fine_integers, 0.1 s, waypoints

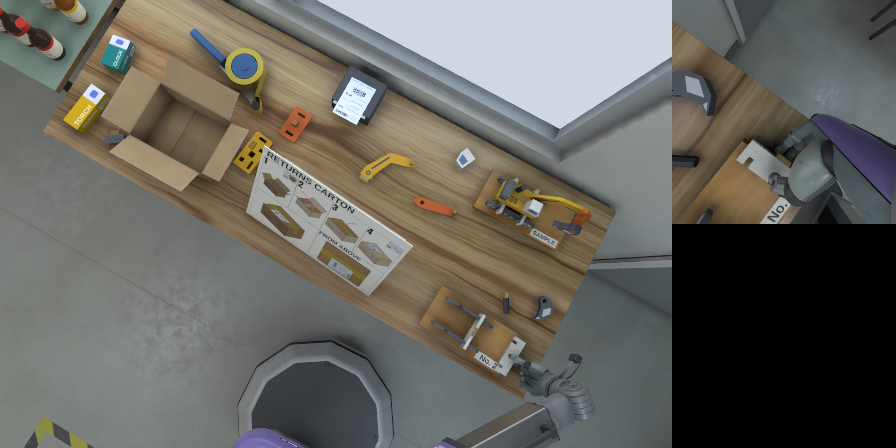R 551 -357 30, 10 76 -64, -9 -64 -77, 25, tips 15 28 122, 24 68 123, 6 68 123, -9 31 78, -18 32 71. Base. Camera 533 188 1416, 10 4 -99, 44 -90 1
55080,-35733,3016,-22637,1557,-653,2508,1513,2768,12175,2364,6791,12294,646,6760,12264,-858,3123,7818,-1833,3188,7051,0,0,0

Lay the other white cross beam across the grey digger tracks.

55150,-35184,3065,-22632,1439,-659,2555,1522,2735,12183,2363,6810,12296,644,6780,12271,-868,3157,7763,-1824,3269,7075,17,45,0
